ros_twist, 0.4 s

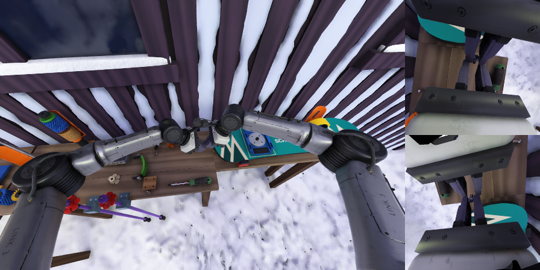R 537 -73 153, -1 42 -91, 100 0 -1, 10. L 537 -34 135, 0 -64 -77, -100 -1 0, 16. Base. Head -6 55. Camera 232 -8 660, 57 -6 -82, -11 -99 0

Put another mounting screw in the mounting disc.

right_twist: {linear: {x: 0.032, y: -0.106, z: 0.008}, angular: {x: -0.15, y: -0.08, z: 0.32}}
right_gripper: {position: 0.000}
left_twist: {linear: {x: 0.004, y: 0.049, z: 0.038}, angular: {x: 0.05, y: 0.02, z: 0.07}}
left_gripper: {position: 0.016}
cmd_vel: {linear: {x: 0.000, y: 0.000}, angular: {z: 0.000}}
head: {pan: 0.00, tilt: 0.00}
